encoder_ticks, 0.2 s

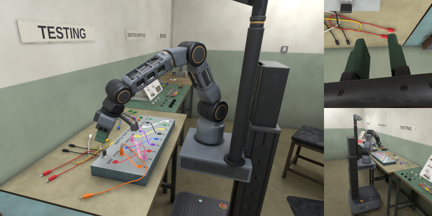R joints -50 25 92 -17 46 -136, 436 390 177, 37 11 -92, -28 96 0, 29. Torso joints 434. Base. Camera 35 958 532, 27 -90 -34, -96 -29 2
1476,2327,3094,1853,2570,499,29,434,0,0,2048

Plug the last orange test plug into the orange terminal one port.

1443,2321,3131,1733,2474,590,29,434,0,0,2048
